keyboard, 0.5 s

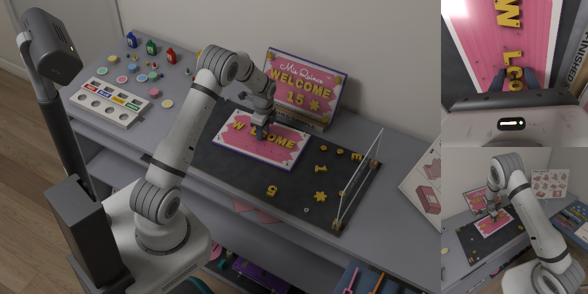R 90 1449 1364, 0 100 0, 49 0 87, 43. Base. Camera 1487, -3 74 67, 100 5 0

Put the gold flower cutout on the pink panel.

> d31 r35 s48 e5 z9
